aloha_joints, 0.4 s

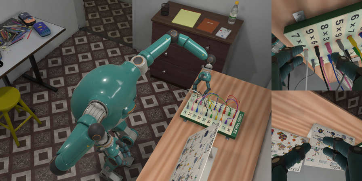R joints 14 89 70 118 111 -108 -81, 366 -397 1079, 46 21 -86, -49 87 -4, 22, tips 0 -20 145, 12 19 146, -12 19 146. L joints 119 103 -109 88 -37 69 -28, 484 406 846, 4 -56 -83, 94 -27 22, 53, tips 0 36 146, 12 -34 147, -12 -34 147. Torso joints 358. Base. Camera 709 -934 2193, -33 61 -72, 88 48 0
[2.076, 1.798, -1.896, 1.535, -0.647, 1.203, -0.480, 0.42, 0.000, 0.036, 0.146, 0.012, -0.034, 0.147, -0.012, -0.034, 0.147, 0.237, 1.562, 1.227, 2.066, 1.936, -1.883, -1.412, 0.18, 0.000, -0.020, 0.145, 0.012, 0.019, 0.146, -0.012, 0.019, 0.146, 0.358, 0.000, 0.000, 0.000]

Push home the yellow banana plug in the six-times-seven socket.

[2.084, 1.812, -1.880, 1.501, -0.650, 1.256, -0.489, 0.63, 0.000, 0.049, 0.146, 0.012, -0.048, 0.147, -0.012, -0.048, 0.147, 0.236, 1.562, 1.227, 2.066, 1.936, -1.883, -1.412, 0.18, 0.000, -0.020, 0.146, 0.012, 0.019, 0.146, -0.012, 0.018, 0.146, 0.358, 0.000, 0.000, 0.000]
